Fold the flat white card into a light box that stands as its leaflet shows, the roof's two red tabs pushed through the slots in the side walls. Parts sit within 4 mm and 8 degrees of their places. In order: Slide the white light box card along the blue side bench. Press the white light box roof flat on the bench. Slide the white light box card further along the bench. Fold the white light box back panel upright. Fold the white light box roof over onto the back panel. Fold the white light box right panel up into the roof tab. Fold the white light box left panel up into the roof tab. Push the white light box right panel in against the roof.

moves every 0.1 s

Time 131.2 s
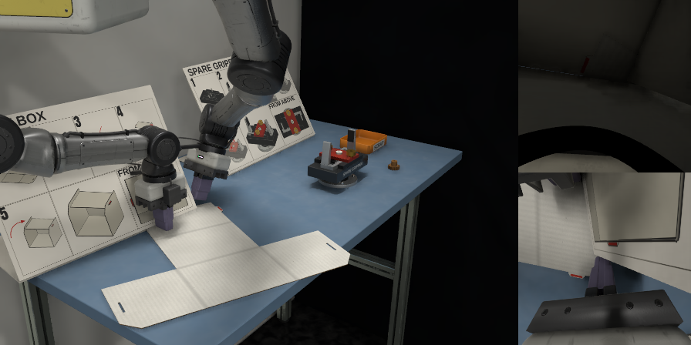C523 R468641553474592470424500565000e504551504 L453644523503600498568500573000e391578472

hold
hold
hold
hold
L505514502500503496500
hold
hold
hold
hold
hold
hold
hold
hold
R490504489 L505513502
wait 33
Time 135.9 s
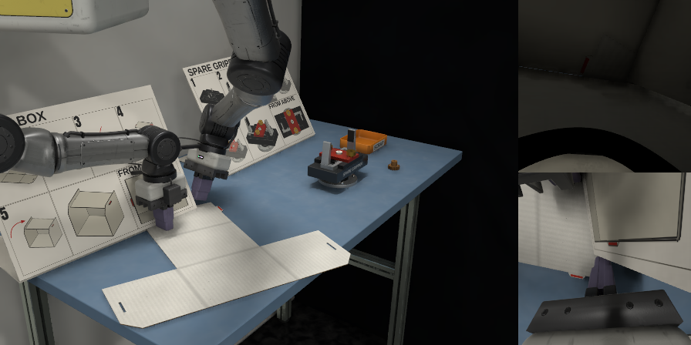C523 R468641553474592469424500565000e504551504 L453644523503600498568500573000e391578473

hold
L505513501500502495500
hold
hold
hold
hold
hold
hold
hold
hold
hold
hold
hold
L505513502
hold
hold
L506513502
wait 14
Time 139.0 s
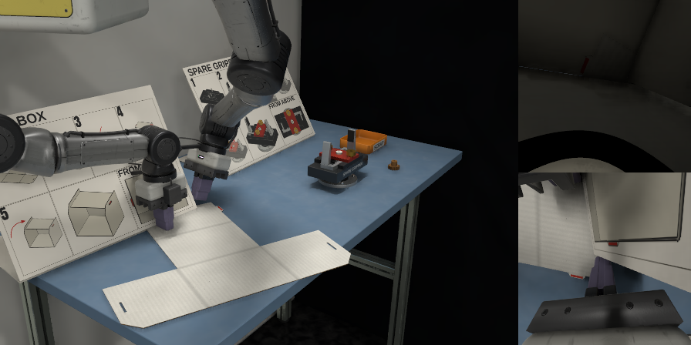C523 R468641553474592469424500565000e504551505 L453644523503600497568500573000e392578473

hold
hold
hold
hold
hold
hold
hold
hold
hold
hold
hold
hold
hold
hold
hold
hold
hold
hold
hold
hold
hold
hold
hold
hold
hold
hold
hold
hold
hold
hold
hold
hold
hold
hold
L506513502
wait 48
L506513502
hold
